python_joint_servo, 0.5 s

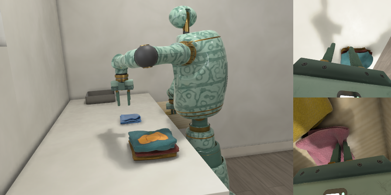R joints 49 76 -109 100 61 -38 143, 226 -452 670, -2 -1 -100, -100 -9 2, 9. L joints 107 73 -107 128 -123 99 -52, 368 317 980, 0 0 -100, -97 -23 0, 41. Torso joints 335. Base. Camera -66 1510 1282, 25 -94 -22, -97 -24 -6
right.servo_j([0.857, 1.332, -1.898, 1.751, 1.068, -0.661, 2.492])
right.gripper.move(0.009)
left.servo_j([1.876, 1.280, -1.869, 2.241, -2.140, 1.735, -0.916])
left.gripper.move(0.041)
torso.move(0.335)
base.move(0.000, 0.000, 0.000)

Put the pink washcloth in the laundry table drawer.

right.servo_j([0.860, 1.321, -1.896, 1.738, 1.086, -0.664, 2.480])
right.gripper.move(0.004)
left.servo_j([1.876, 1.278, -1.869, 2.241, -2.139, 1.736, -0.915])
